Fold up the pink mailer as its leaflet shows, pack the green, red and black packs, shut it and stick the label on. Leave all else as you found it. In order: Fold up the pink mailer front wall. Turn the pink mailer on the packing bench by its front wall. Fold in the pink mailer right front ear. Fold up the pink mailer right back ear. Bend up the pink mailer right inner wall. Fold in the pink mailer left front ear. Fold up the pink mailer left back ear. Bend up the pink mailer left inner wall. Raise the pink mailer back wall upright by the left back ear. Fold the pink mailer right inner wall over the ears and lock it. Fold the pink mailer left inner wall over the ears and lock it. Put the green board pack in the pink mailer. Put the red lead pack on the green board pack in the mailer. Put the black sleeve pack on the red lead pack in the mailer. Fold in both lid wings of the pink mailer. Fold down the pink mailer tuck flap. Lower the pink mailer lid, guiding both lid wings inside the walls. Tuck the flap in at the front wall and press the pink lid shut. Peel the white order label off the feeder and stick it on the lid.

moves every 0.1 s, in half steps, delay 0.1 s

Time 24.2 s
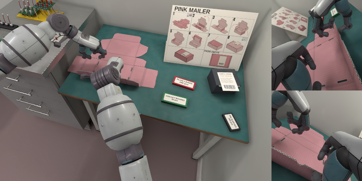C556 R477674390502596526524474593021t524529633i525587635m508554593e510655247 L447674420503600508400504497021t523471634i525413636m509446592e348629333

Lt501500499
hold
R500500500500500500500 L500500500500500500500
R506502494496500502500 L499490497498492499500
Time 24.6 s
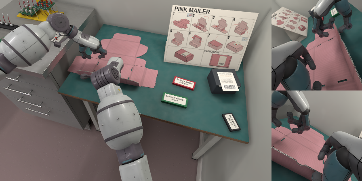C556 R477673390502596526524474593021t524529634i525587635m508554593e510655247 L447673420503600508400504497020t524470633i525413635m509445593e348629334

R519512481491498507500 L497474493496478495500
R529522471487498511500 L494468487494468494500
R532522470486498512500 L495470481495464492500
R527516479488500509500 L497480477495464492500
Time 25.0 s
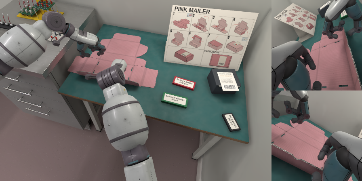C556 R482676385495598519524483595021t524530634i525587635m508554593e516653244 L446666418506600507403507477020t524470633i525413635m509445593e344632330

R514512488492500505500 L494492475495464492500
L492500474495464492500
L492504470495464492500
L494510466494464494500
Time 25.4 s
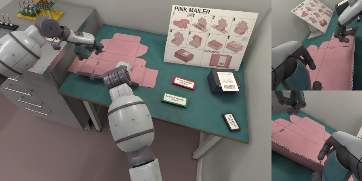C556 R484677384493598516525486596020t524530634i525587635m508554593e517652243 L445665412510599505413511452020t524470633i525413635m509445593e339639321

L494512466494464494500
L496514465495464492500
L494514464495464492500
L493514465495464492500
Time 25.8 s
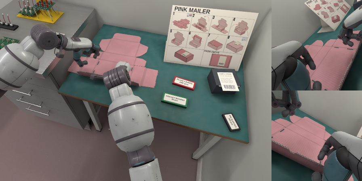C556 R484677384493598516525486596020t524530634i525587635m508554593e517652243 L445667405515599505429514431020t524470633i525413635m509445593e339648310

L493512465495464492500
L494516464496466495500
L494518466496466495500
R500502500 L494524471496464495500e504524454
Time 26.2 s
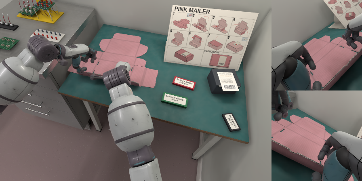C556 R484677384493598516525486596020t524530634i525587635m508554593e517652243 L443669398519598506450515415020t524470633i525413635m509445593e342655297

L496534476494466494500e499518462
L497540486496470495500e503514467
L500546493496474495500e500510477
L501538498499482497500e492502493
